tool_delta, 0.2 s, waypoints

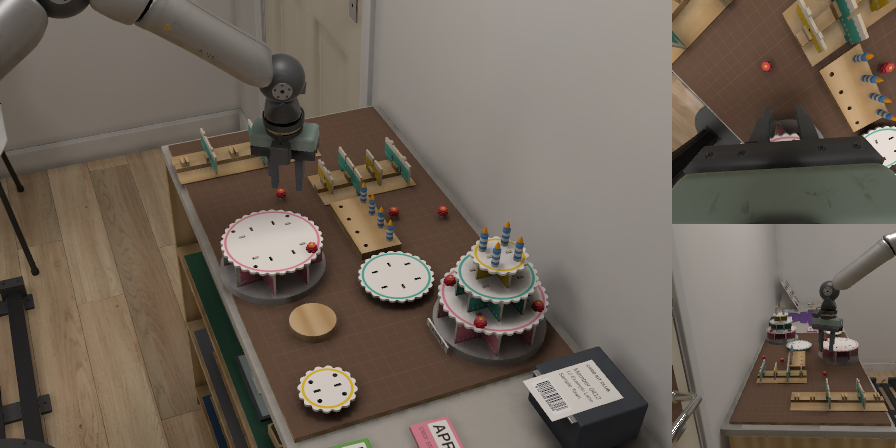R -77 901 1269, 1 99 13, 99 1 -16, 33. Base. Camera 1004, 1 62 79, 100 -1 0

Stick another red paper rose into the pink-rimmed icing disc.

R540483522500489500500 B500500500
